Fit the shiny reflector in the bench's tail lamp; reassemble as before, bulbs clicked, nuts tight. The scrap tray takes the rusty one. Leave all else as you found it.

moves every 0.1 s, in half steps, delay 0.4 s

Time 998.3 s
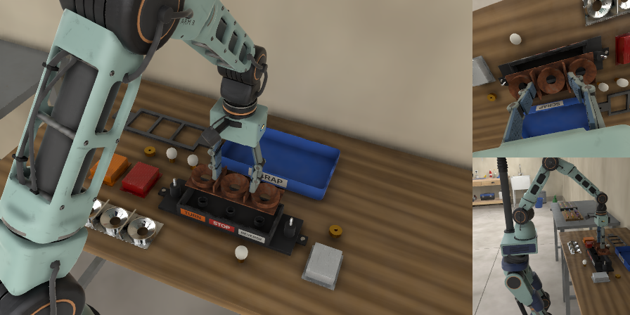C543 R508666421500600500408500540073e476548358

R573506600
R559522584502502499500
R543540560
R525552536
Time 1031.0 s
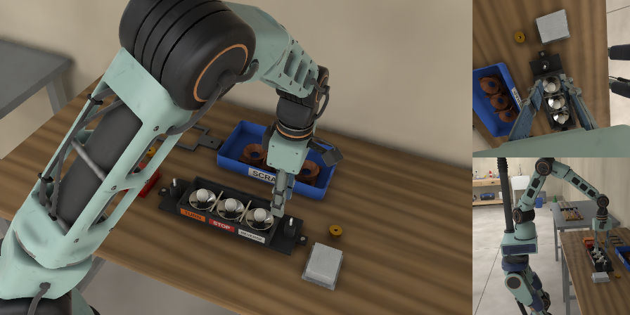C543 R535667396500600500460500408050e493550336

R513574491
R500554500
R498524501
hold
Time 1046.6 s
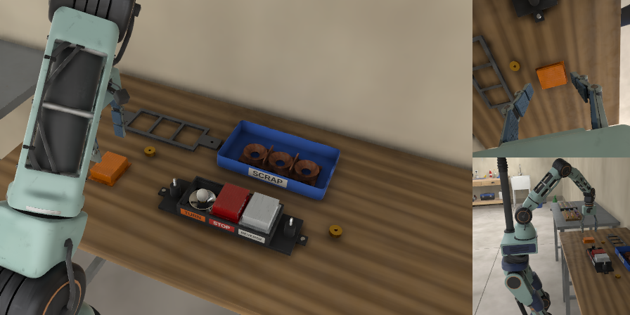C543 R430678449501600500461500408087e459560383

hold
hold
hold
R500516500
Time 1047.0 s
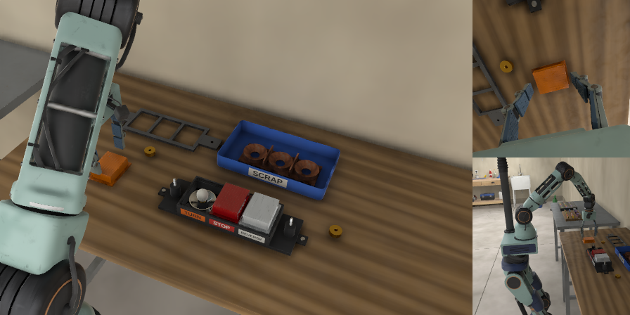C543 R430684449500600500461500408087e459562385

R500530500
R501536498
R501530498
R500516500
R500506500
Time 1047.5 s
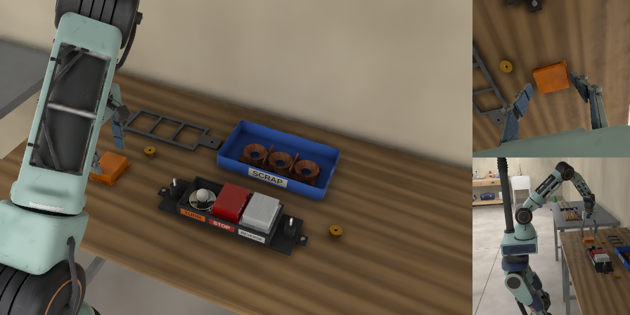C543 R430687449500600501461500408087e459563386

hold
R500500500500500500475
hold
hold
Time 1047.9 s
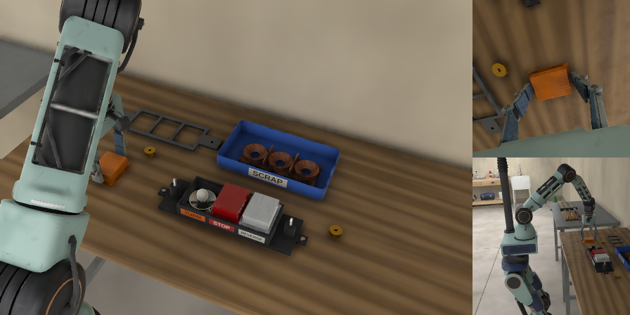C543 R430692449500600500461500408087e459565388

hold
hold
hold
hold
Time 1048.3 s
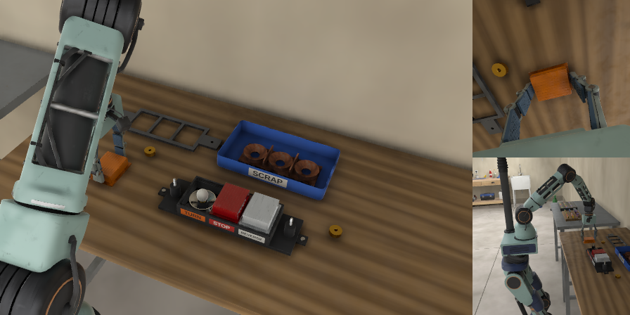C543 R430692449500600500461500408074e459565388

hold
R500466500
R502428501
R507400498
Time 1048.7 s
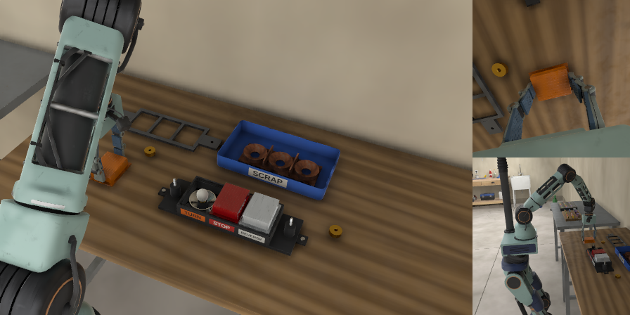C543 R430692449500600500461500408073e459565388

R517396492
R548422479
R580460463
R605486454
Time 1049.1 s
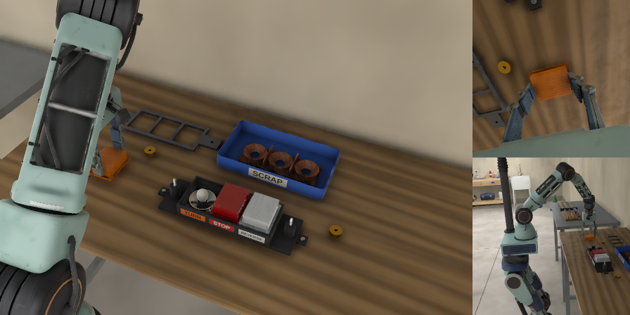C543 R431682449500600501461501408073e459559382

R618496447
R623500442
R625500443
R623500444
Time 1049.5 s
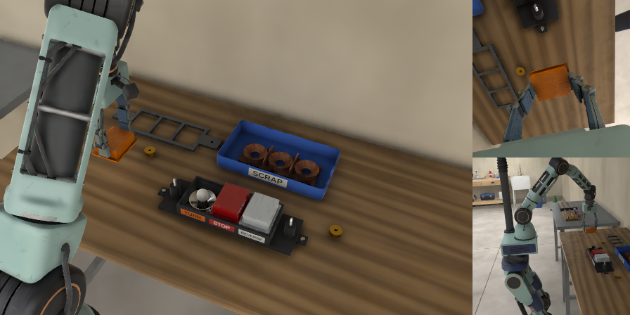C543 R443667443500600501461501408073e465551369

R618504445
R596524455
R572544467
R536554483
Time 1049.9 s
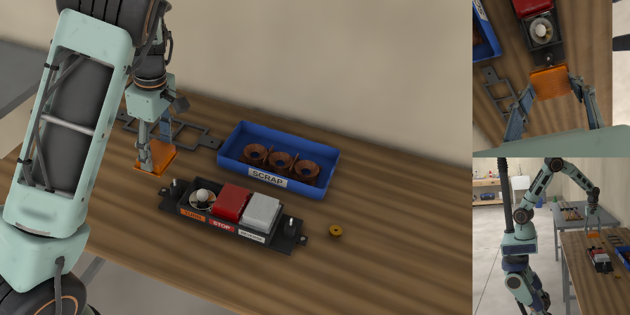C543 R469667431499600500461500408073e473547358

R512552495501500498500
R500532500
R498512499
hold
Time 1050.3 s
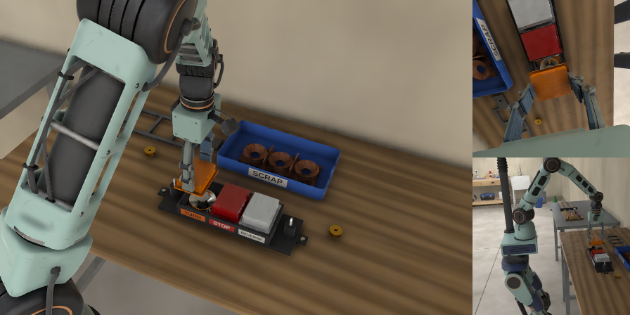C543 R488674422499600500461499408073e481549355

hold
R499506502495500503500
R501512502491500504500
R502514501491500504500
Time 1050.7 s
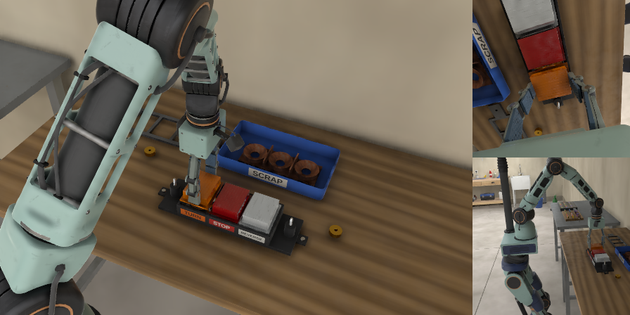C543 R489680422500600500461500408073e481550357

R502508501e513510506
R499504502
R501502504502500499500
R499504502507500498500
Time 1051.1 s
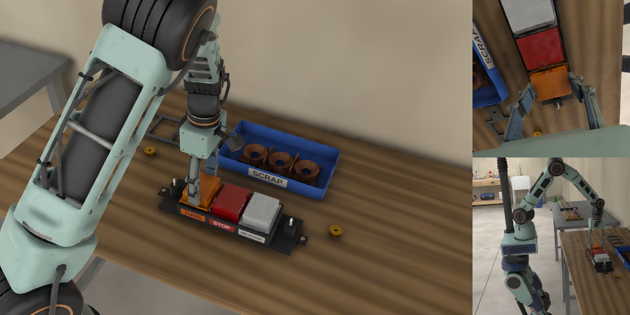C543 R489681422498600496461496408073e484553360

R499506498509500496500
R499506496507500496500
hold
hold
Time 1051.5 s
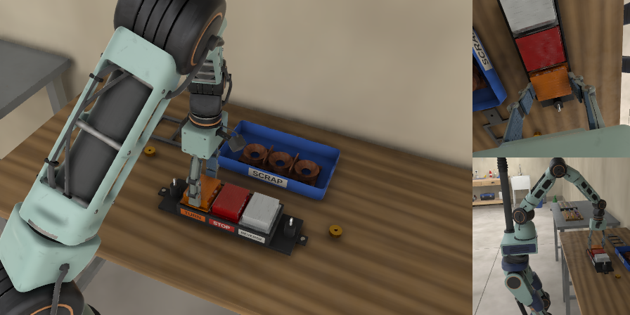C543 R489682422498600495461495408073e485554361

hold
R500504500500500500514
hold
hold
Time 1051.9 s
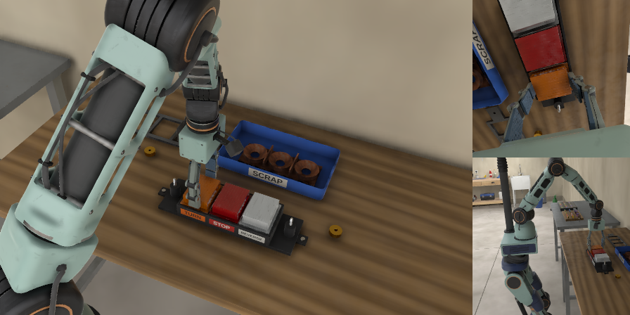C543 R489683422500600500461500408073e483552359

hold
R500482500
R499454502
R496436515
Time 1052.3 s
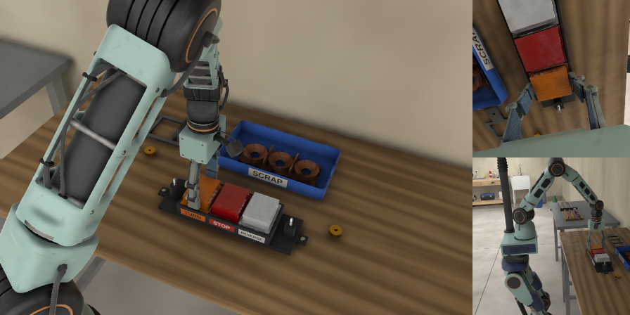C543 R489683422500600500461500408083e483552359

R486434535
R473452565500500500526
R461476593
R453496611
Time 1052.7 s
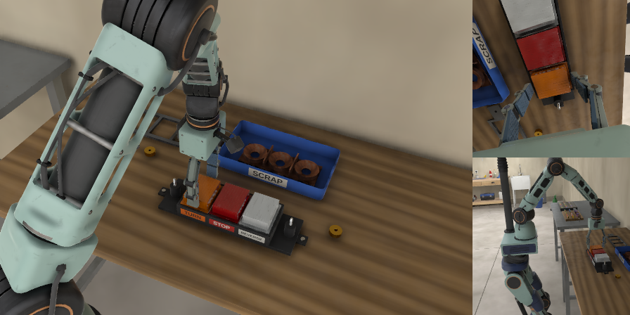C543 R489677422500600500461500408087e481549356

R451502617
R451502613500500500500
R451502613
R452504613
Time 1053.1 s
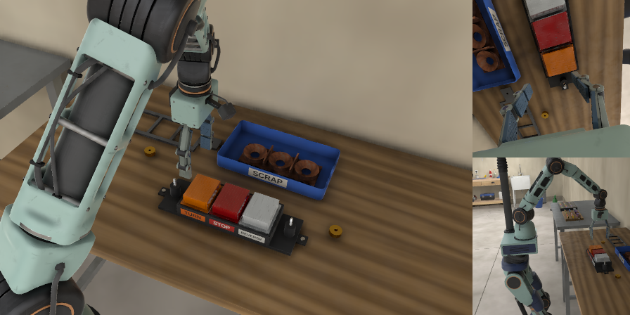C543 R482668438500600500461500408101e479554366

R452502615
R452504613
R459512607
R468536582502502499500
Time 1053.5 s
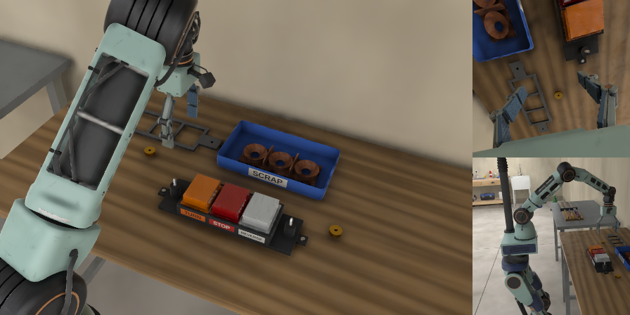C543 R471668463500600499461499408113e474568384

R481568553
R492582527
R499570510
R501544502
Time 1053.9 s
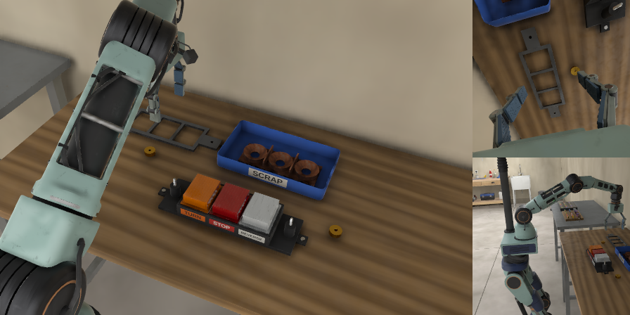C543 R461670486500600499461499408113e464589401

R502518501
R502502501
hold
hold
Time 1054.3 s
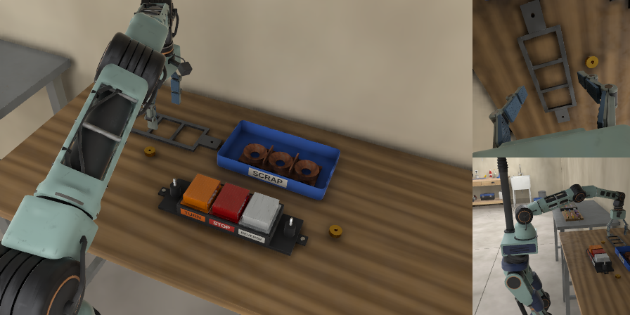C543 R459686491500600499461500408113e462599405

R500518500
R500534500
R500540500
R500530500
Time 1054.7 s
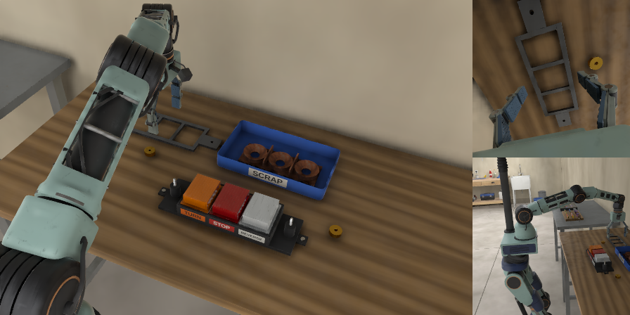C543 R459687491500600500461500408113e462599405

R500516500
hold
R500502500
R500500500500500500460
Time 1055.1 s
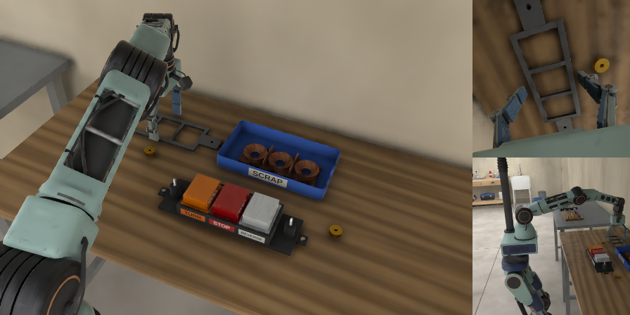C543 R459693491500600500461500408113e462602405

R500500500500500500460
R500500500500500500460
R500500500500500500460
R500500500500500500490
